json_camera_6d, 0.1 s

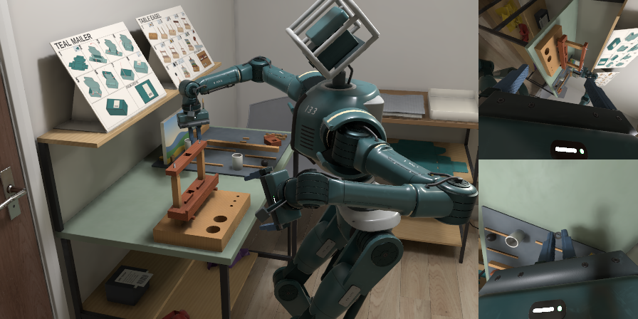R -161 -60 1895, 9 93 36, -96 18 -23, 14. L 44 100 1194, -49 19 85, -30 -95 4, 110. Base. Camera 835, -3 -92 -39
{"right": {"position": [-0.161, -0.060, 1.895], "rotation": [0.281, 0.323, -0.904, -0.955, 0.184, -0.232], "gripper": 0.014}, "left": {"position": [0.044, 0.100, 1.194], "rotation": [-0.818, 0.235, -0.524, -0.298, -0.954, 0.038], "gripper": 0.110}, "base": [0.000, 0.000, 0.000]}

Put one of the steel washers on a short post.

{"right": {"position": [-0.175, -0.062, 1.841], "rotation": [0.163, 0.344, -0.925, -0.983, 0.141, -0.121], "gripper": 0.000}, "left": {"position": [0.044, 0.100, 1.194], "rotation": [-0.819, 0.234, -0.525, -0.297, -0.954, 0.038], "gripper": 0.110}, "base": [0.000, 0.000, 0.000]}
